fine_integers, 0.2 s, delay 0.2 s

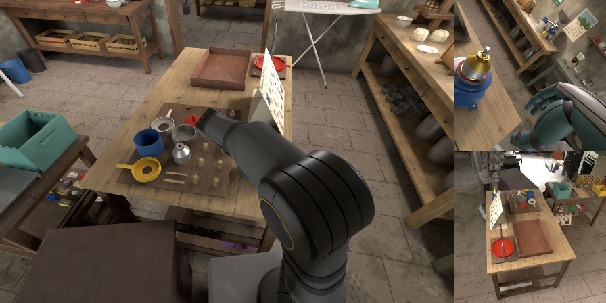R 394 43 233, -2 0 -100, 3 -100 0, 40, tips 13 13 105, 18 65 105, 3 66 105. Base. Head -6 49. Camera 17 152 741, 66 -7 -75, -10 -99 0
39405,4345,23259,31386,481,-274,4015,1268,1292,10459,1801,6524,10531,334,6608,10496,0,0,0,-1007,8516

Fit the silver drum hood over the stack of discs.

43593,8471,21938,31062,4269,-264,4979,1268,849,10459,1801,7013,10531,334,7048,10496,2,6,-3,-1008,8514
